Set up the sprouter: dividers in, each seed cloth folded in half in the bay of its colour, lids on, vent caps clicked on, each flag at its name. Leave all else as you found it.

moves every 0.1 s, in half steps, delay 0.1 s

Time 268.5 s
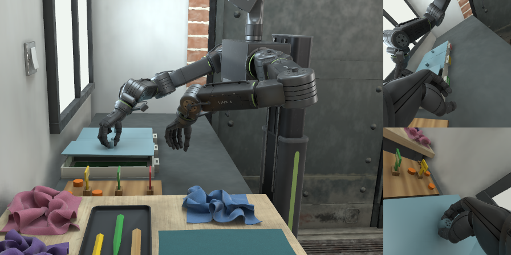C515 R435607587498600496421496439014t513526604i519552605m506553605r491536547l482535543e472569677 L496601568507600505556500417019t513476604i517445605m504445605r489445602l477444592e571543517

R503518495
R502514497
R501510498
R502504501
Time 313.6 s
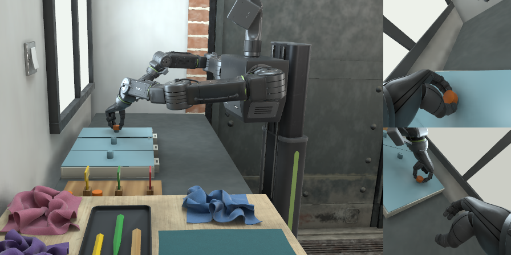C515 R446591718500600499407500464040t513513604i520565605m506566605r491534555l482533550e528553771 L426612667500600500583500444024t513479604i520443605m505443605r491464548l482466544e492564595

L503500500t500493499m500504499
L503502500t501492499
L504504498t501493499
L504504498t501494499m500503499
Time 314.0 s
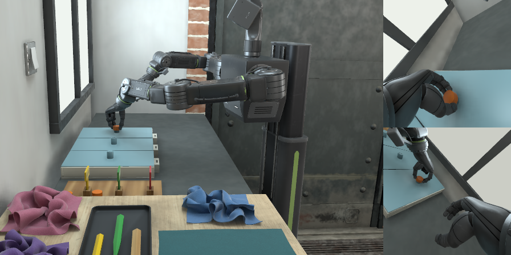C515 R446591718500600499407500464040t513513604i520565605m506566605r491534555l482533550e528553771 L426612667500600500583500444024t512479605i520443605m505443606r491465549l482466545e492564595

Lt500495499i499502500
Lt500496499m501502499r500501501l501500501
Lt500497500i500502500r500501502l501501502
Lt500498500i500502500r500501503
Lm500502500l500501502
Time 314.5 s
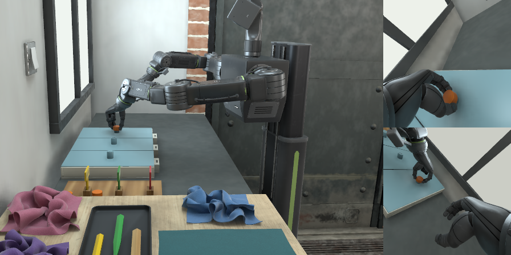C515 R446591718500600499407500464040t513513604i520565605m506566605r491534555l482533550e528553771 L426612667500600500583500444025t512479605i520443605m506442605r492465550l482466546e492564595

Li500501500r500500502
Lt500499500m500501500r500500501
Lt500499500i500500499m500500499r500500499l500500499
Lt500501500i500499500m500499500
Lt500502500i500498500m500498500
Lt500503500i500497500m500498500
Lt500503500i500497500m500497500
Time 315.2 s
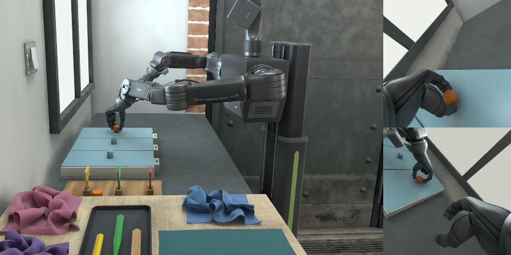C515 R446591718500600499407500464040t513513604i520565605m506566605r491534555l482533550e528553771 L426613667500600500583500444029t512482605i520440605m506440605r492466551l482467546e492564595

Lt500507500i500493500m500493500r500500501l501500501
Lm500495500r500500502
Lt501504500l500500502
Lr500500502l500500502
Lr500500502
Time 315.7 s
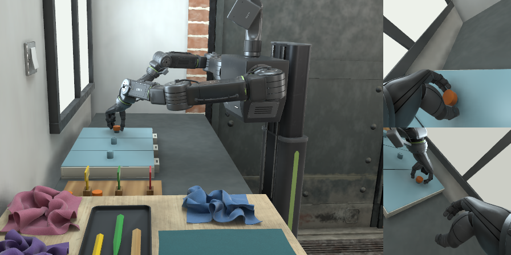C515 R446591718500600499407500464040t513513604i520565605m506566605r491534555l482533550e528553771 L426613667500600500583500444042t513488605i520434605m506434605r492466553l482467548e492564595

Ll500500502
Lr500500501
L503496500
L503494500
L503490500
L501490498
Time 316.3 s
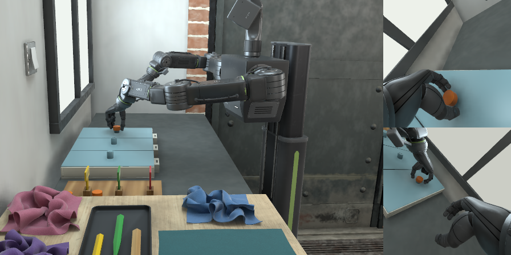C515 R446591718500600499407500464040t513513604i520565605m506566605r491534555l482533550e528553771 L426612667500600500583500444042t513488605i520434605m506434605r492466555l482467550e492564595

hold
hold
L504498498
hold
hold
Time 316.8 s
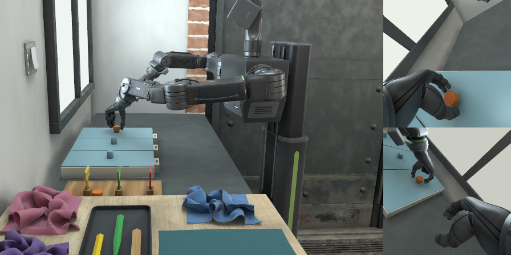C515 R446591718500600499407500464040t513513604i520565605m506566605r491534555l482533550e528553771 L426611667500600500583500444042t513488605i520434605m506434605r492466555l482467550e492564595

L503490500
L502478497e497484500
L502462494e498476496
L503450485500496500500e496468488
L502448462500490500500
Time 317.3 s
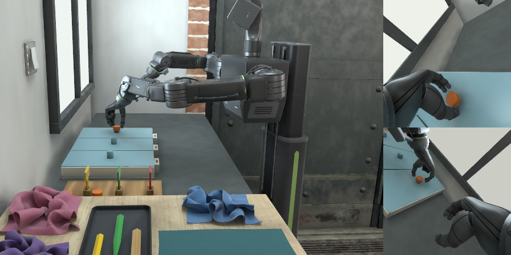C515 R446591718500600499407500464040t513513604i520565605m506566605r491534555l482533550e528553771 L426609667500600500583500444042t513488605i520434605m506434605r492466555l482467550e492562594

L502454435500482500500
L500468410500476500500
L500480392500472500500
L500488385500470500500
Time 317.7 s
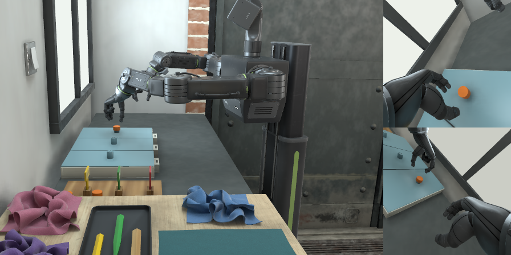C515 R446591718500600499407500464040t513513604i520565605m506566605r491534555l482533550e528553771 L426601658500600500588500452042t513488605i520434605m506434605r492466555l482467550e492557586

L500492382500468500500e517488417
Re497500500 L500494382500468500500
L499494380498468499500
L501492381498468499500
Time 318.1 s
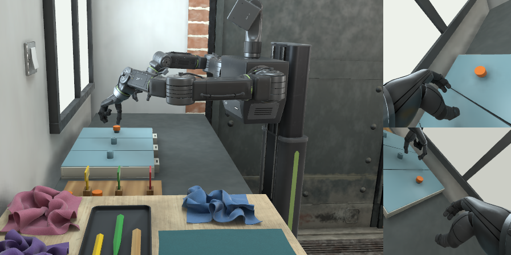C515 R446591718500600499407500464040t513513604i520565605m506566605r491534555l482533550e528554771 L425600639499600500595501468042t513488605i520434605m506434605r492466555l482467550e495555571

L501494381500468497500
L500492382500468500500
L500492382500468500500
L500492382500468500500
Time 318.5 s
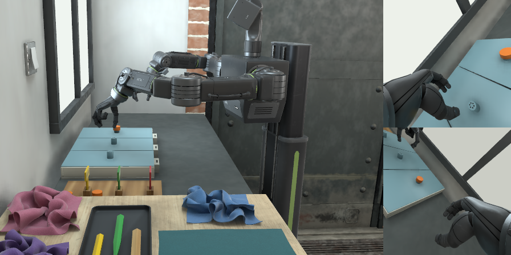C515 R446591718500600499407500464040t513513604i520565605m506566605r491534555l482533550e528553771 L425599619500600500599500486042t513488605i520434605m506434605r492466555l482467550e500554559

L500492385500468500500
L500494382500468500500
L500494382498468499500e530494455
L500494382498468499500e530492460
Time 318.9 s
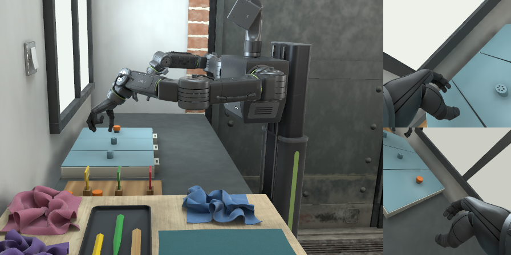C515 R446591718500600499407500464040t513513604i520565605m506566605r491534555l482533550e528553771 L424597599500600500600500505042t513488605i520434605m506434605r492466555l482467550e505554549

L500492382498468499500e528492464
L499492384500468500500e528496468
L496494384500466500500e524498473
L493496385500466500500e519498479
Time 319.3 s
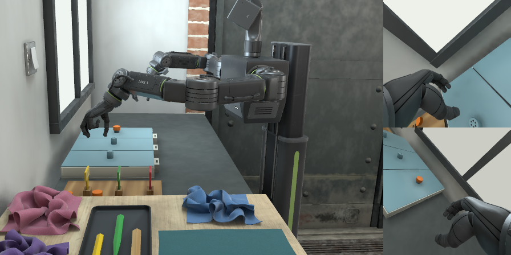C515 R446591718500600499407500464040t513513604i520565605m506566605r491534555l482533550e528553771 L424597580500600500597500524042t513488605i520434605m506434605r492466555l482467550e510553543

L490498383499464502500e513500485
L487498383499464502500e509500491
L487500383499462502500e502500497
L489498384500462500500
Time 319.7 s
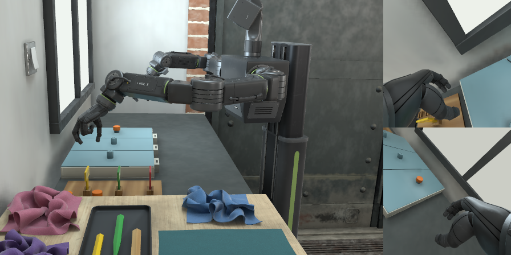C515 R446591718500600499407500464040t513513604i520565605m506566605r491534555l482533550e528553771 L422596560500600500590500543042t513488605i520434605m506434605r492466555l482467550e514553539

L489498384500462500500
L489498384497462500500
L488500386497464500500
L488508389497464500500
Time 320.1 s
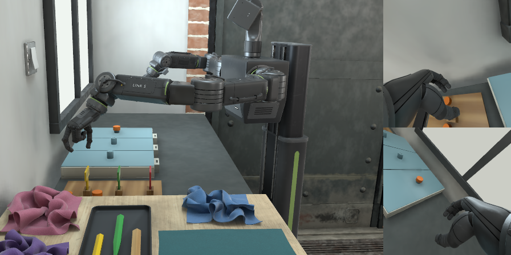C515 R446591718500600499407500464040t513513604i520565605m506566605r491534555l482533550e528553771 L420596541500600501579499562042t513488605i520434605m506434605r492466555l482467550e513553540

L489520394499466502500
L492544421499474502500
L496566450499484502500
L499576477
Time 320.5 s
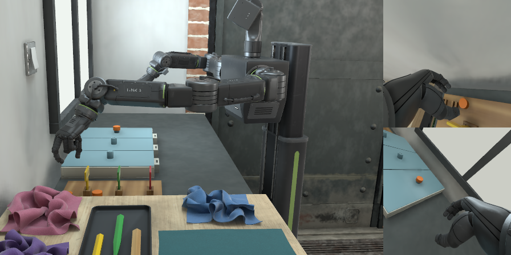C515 R446591718500600499407500464040t513513604i520565605m506566605r491534555l482533550e528553771 L417599523500600501565499576042t513488605i520434605m506434605r492466555l482467550e509555544

L500570493
L502552497
L503536500
L502518501
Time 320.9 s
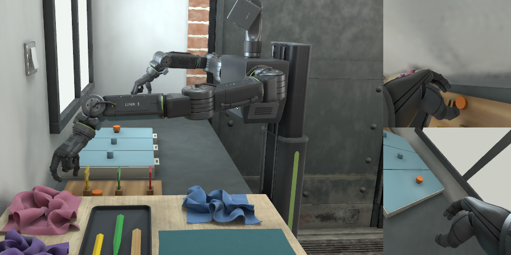C515 R446591718500600499407500464040t513513604i520565605m506566605r491534555l482533550e528553771 L417611520500600500563500578042t513488605i520434605m506434605r492466555l482467550e508561547

hold
hold
hold
L506510499
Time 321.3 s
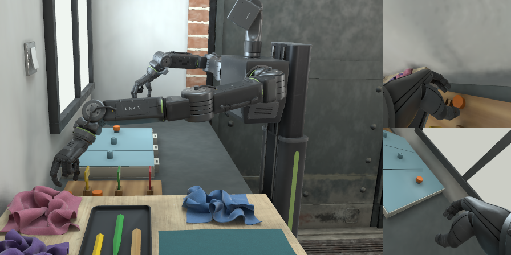C515 R446591718500600499407500464040t513513604i520565605m506566605r491534555l482533550e528553771 L417614520500600500563500578042t513488605i520434605m506434605r492466555l482467550e507562547

L506520499
L504530498e493508510
L503532500
L503532500
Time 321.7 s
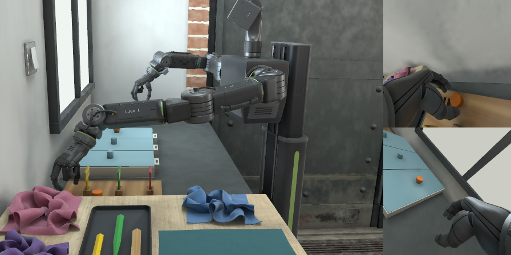C515 R446591718500600499407500464040t513513604i520565605m506566605r491534555l482533550e528553771 L417617520500600500563500578042t513488605i520434605m506434605r492466555l482467550e507563548

L503530500
L503526500
L503522500
hold
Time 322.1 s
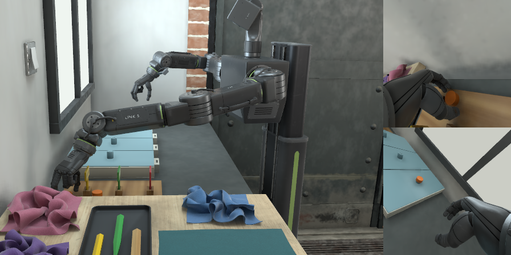C515 R446591718500600499407500464040t513513604i520565605m506566605r491534555l482533550e528553771 L417622520500600500563500578042t513488605i520434605m506434605r492466555l482467550e506565549

hold
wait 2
Lt500495500i500505500m500505500
hold
Lt500494500i500505500
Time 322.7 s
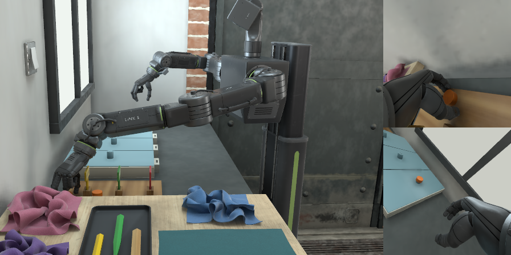C515 R446591718500600499407500464040t513513604i520565605m506566605r491534555l482533550e528553771 L417624520500600500563500578040t513487605i520435605m506435605r492466555l482467550e506566550

Lt500489498i499505499m500505499l501500499
Lt500498499i500501500m500501500l501500500
hold
Lt499503500
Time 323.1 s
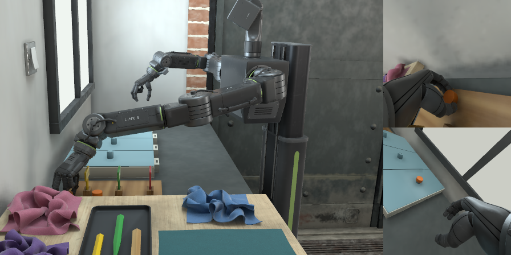C515 R446591718500600499407500464040t513513604i520565605m506566605r491534555l482533550e528553771 L417624520500600500563500578026t513479604i520441605m506440605r492466555l482467550e506566550

hold
Lt500501500
hold
Lt500498500i500503500m500503500
Lt500496500m500502500
Lt501483496i499509498m499508497r500500499l500500498
Lt500499500i500501500m500501500r500500501l499500500
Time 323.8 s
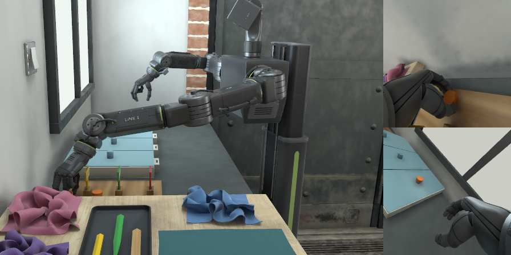C515 R446591718500600499407500464040t513513604i520565605m506566605r491534555l482533550e528553771 L417624520500600500563500578026t513480604i520442605m506442605r492466555l483467550e506566550

Lt501487497i499508498m500508498r500500499l500500499
Lt503475491i498514496m500514495r500500498l500500498
Lt504469487i498516494m499516493
Lt503473490i498513496m499513495r500500498
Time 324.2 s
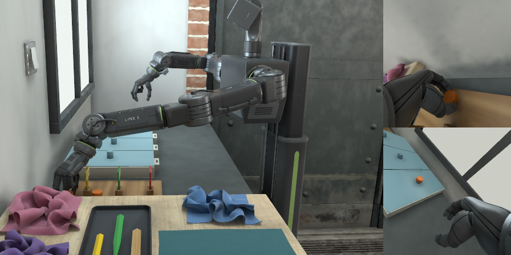C515 R446591718500600499407500464040t513513604i520565605m506566605r491534555l482533550e528553771 L417624520500600500563500578022t513478604i520444605m506444605r492466554l482467548e506566550

Lt502476491r500500498l501499498
Lt502480493i498511497m500510496r500500498
Lt501485496i499508498m500508497r500500498l501499498
Lt501489497i499506498m500506498r500500498l500500498
Lt500492498i499505499m500505499r500500498
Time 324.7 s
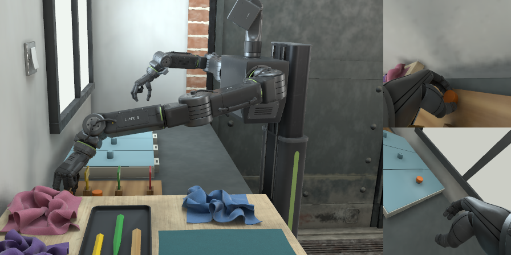C515 R446591718500600499407500464040t513513604i520565605m506566605r491534555l482533550e528553771 L417624520500600500563500578022t513478604i520444605m505443605r492466551l483466546e506566550

Lt500495499i499503499m500503499r500499498
L504494501t500493499m500504499l500499499
L504488501t501489498i499506499m500506498
L503482500t501485496i499507498m500507497r499499499
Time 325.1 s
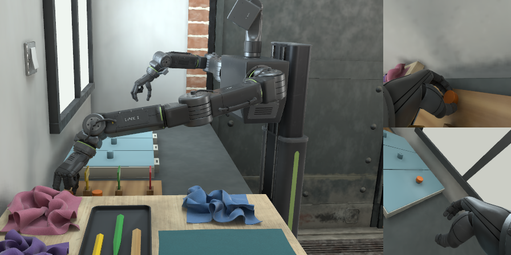C515 R446591718500600499407500464040t513513604i520565605m506566605r491534555l482533550e528553771 L417623520500600500563500578024t512480604i520444605m505443605r492465549l482466544e506566550

L503478500
L503476500t501487497i499507499m500506498r500499499l500500499
L504478501i499506499r500499499
hold
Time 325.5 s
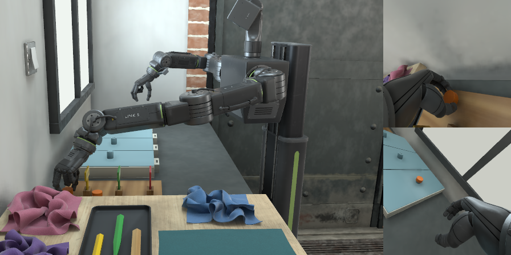C515 R446591718500600499407500464040t513513604i520565605m506566605r491534555l482533550e528553771 L417620520500600500563500578023t512479604i520444605m505444605r491464548l482465543e507565549

Lt501488497
Lt500490498i499505499m500505499
L503498500t500491498
Lt500492498i499504499m500504499
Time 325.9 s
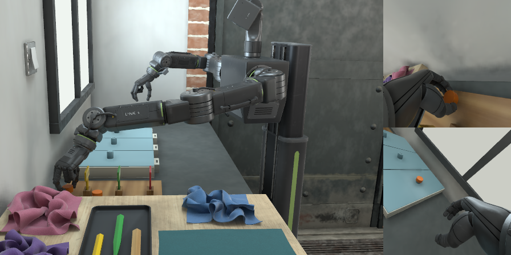C515 R446591718500600499407500464040t513513604i520565605m506566605r491534555l482533550e528553771 L417619520500600500563500578023t512479604i520444606m505443605r491464547l482465543e507564548

L503496500t501494499
L503490500i500503499m500503499r500501501l500500501
L503480500t501495499r500501502l500500502
L503464500t500494499
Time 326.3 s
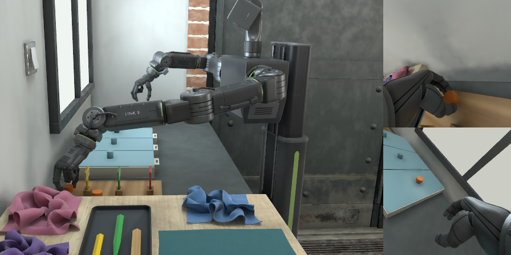C515 R446591718500600499407500464040t513513604i520565605m506566605r491534555l482533550e528553771 L417618520500600500563500578024t512480604i520444605m505443606r491464547l482465543e507564548

L503448500t500492498
L504428501t500491498i499504499m500504498
L504416508500502500500r500500499l501500499
L508418530500512500500t501490498i499505499m500505498r500499498
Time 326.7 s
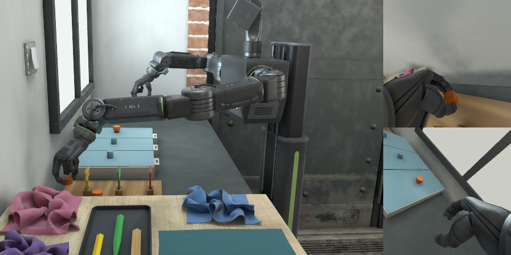C515 R446591718500600499407500464040t513513604i520565605m506566605r491534555l482533550e528553771 L417611520500600500563500578024t512479604i520443605m505443605r492465549l482465545e508560546

L512434555500522500500t501488497i499506498m500506498l500500499
L515458579500532500500t501486496i499507498m500507498e526476467
L517478590500538500500
L518492596501540498500
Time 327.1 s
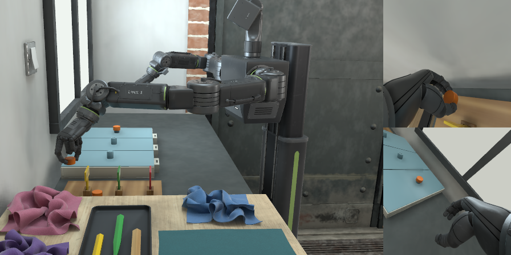C515 R446591718500600499407500464040t513513604i520565605m506566605r491534555l482533550e528553771 L418599528499600499570501571023t512479604i520444605m505443605r492464548l482465543e512555541

L518496599501540498500l500499499
L517498600501540498500
L518498599501540498500
L517498600503542500500
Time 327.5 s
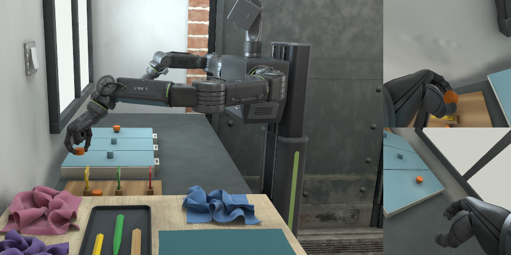C515 R446591718500600499407500464040t513513604i520565605m506566605r491534555l482533550e528553771 L421598544500600499585501553023t512479604i520444605m505443605r492464547l481465543e515554538

L517498600503542500500e501496498
L517500600503542500500
L517500600501540498500
L517500605501540498500
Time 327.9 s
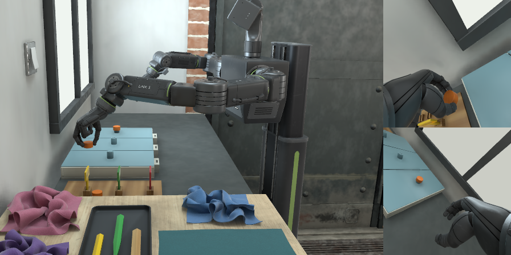C515 R446591718500600499407500464040t513513604i520565605m506566605r491534555l482533550e528553771 L423598561500600499595500532023t512479604i520444605m505443605r492464547l481464543e516554537

L514502608501540498500
L515504611502542501500
L515504611502542501500
L515504611502540501500e476504527
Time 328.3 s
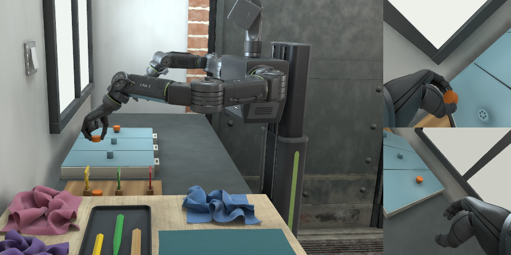C515 R446591718500600499407500464040t513513604i520565605m506566605r491534555l482533550e528553771 L425598579500600499600500509023t512479604i520444605m505443605r492464547l481464543e513555540

L516504609501540498500e472502532
L515504611501540498500e468498539
L515506611501540498500
L515504611502540501500
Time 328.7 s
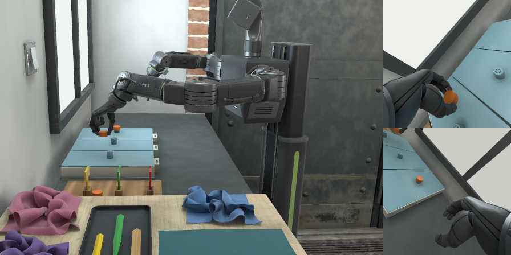C515 R446591718500600499407500464040t513513604i520565605m506566605r491534555l482533550e528553771 L427599597500600499599500485023t512479604i520444605m505443605r492464547l481464543e509555545

L514506608502540501500
L513508602502538501500
L513514592500534500500
L510526569500524500500
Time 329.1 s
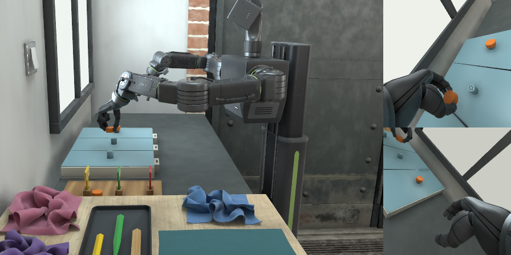C515 R446591718500600499407500464040t513513604i520565605m506566605r491534555l482533550e528553771 L429600616500600500593500463023t512479604i520444605m505443605r492464547l481464543e503556553

L507538542500516500500
L505538518
L504530505
L503518500
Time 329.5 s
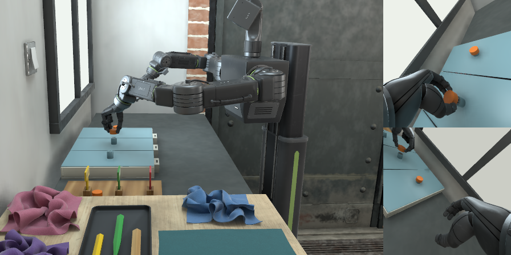C515 R446591718500600499407500464040t513513604i520565605m506566605r491534555l482533550e528553771 L430605626500600499588499452023t512479604i520444605m505443605r492464547l481464543e501560558

hold
hold
hold
L504500498
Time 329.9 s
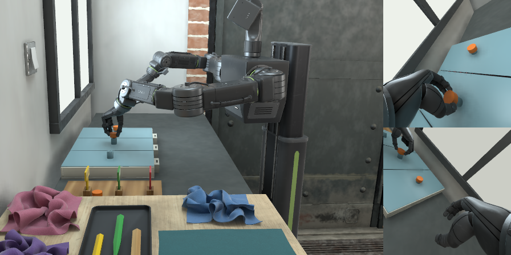C515 R446591718500600499407500464040t513513604i520565605m506566605r491534555l482533550e528553771 L430608626500600499588500452023t512479604i520444605m505443605r492464547l481464543e501561558

L504504498
L503506500
L501508498e498496503
L501510498t502486497e498498503
L501510498
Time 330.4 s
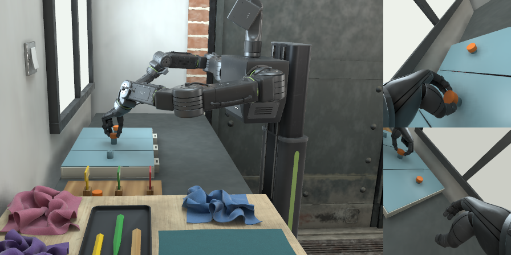C515 R446591718500600499407500464040t513513604i520565605m506566605r491534555l482533550e528553771 L430609626500600499588500452023t512479604i520444605m505443605r492464547l481464543e501561558

L503510500
L503508500
L504508498t502488497i499506499m500506498
L504506498t501489497i499505499
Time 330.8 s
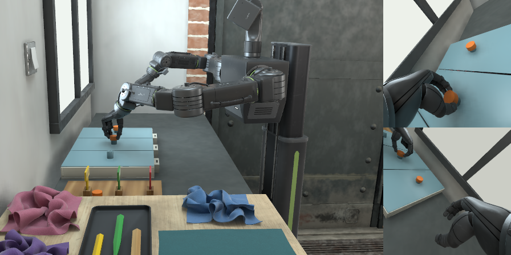C515 R446591718500600499407500464040t513513604i520565605m506566605r491534555l482533550e528553771 L430611626500600499588500452023t512479604i520444605m505443605r492464547l481464543e501562558

Lt501490497m500505498
Lt501491498i499505499
hold
L501500498t501488497i499506498m500506498
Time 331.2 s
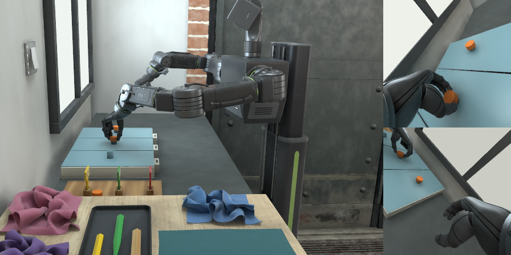C515 R446591718500600499407500464040t513513604i520565605m506566605r491534555l482533550e528553771 L431612626500600499588500452023t513479604i520443605m505443605r492464547l481464543e501562558

Lt501487497i499507498
hold
Lt500493498i500503499m500503499
L503498500t500501500i500500501m500499500
L503496500i500499500
